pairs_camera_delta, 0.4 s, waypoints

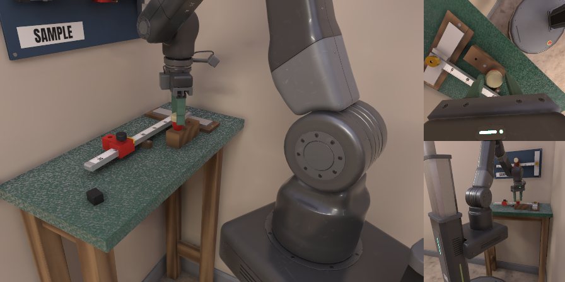R -88 -65 805, -5 89 45, 30 45 -84, 49. Base. Camera 1241, 5 -89 -45

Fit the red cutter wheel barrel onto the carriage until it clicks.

position x=+0 y=-4 z=-2 rotation rx=-0.2 ry=-0.2 rz=+0.2 grip=-22 | base forward=+0 left=+0 turn_left=+0.0
